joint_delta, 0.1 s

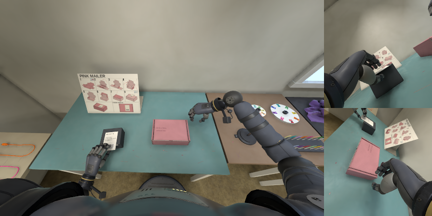R joints 27 44 -30 105 77 -76 -42, 469 -190 965, 0 0 -100, 24 97 0, 30, tips 15 25 124, 21 69 125, 4 69 125, -12 70 122, -27 72 109. L joints -41 1 26 98 146 -54 -134, 309 314 879, 86 -18 -47, -46 10 -88, 26, tips 15 -26 124, 21 -68 126, 4 -67 125, -12 -68 121, -28 -70 109. Torso joints 804. Base. Head 2 52. Camera 125 3 1509, 62 2 -79, 3 -100 0

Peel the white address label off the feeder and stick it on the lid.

R500500500500500500500501t500500500i500501500m500500500r500499500l500500500 L499499500501500499500498t500497500i500503500m500502500r500502500l500502500 B500500500 E499500
